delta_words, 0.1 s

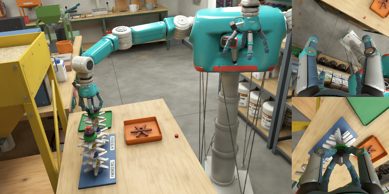R -284 536 962, 0 100 -1, 99 0 15, 30, tips 0 -20 122, 22 0 122, 0 23 123, -22 0 122. L 350 292 893, 0 100 0, -98 0 17, 126, tips 0 73 123, 73 0 123, 0 -73 123, -73 0 123. Base. Camera 1597, -4 46 89, 100 8 0

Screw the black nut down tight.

R up 1 near 1 cw 18 close 15t500522487i467500479m500466478r532500479 L right 0 tipaway 0 B500500500
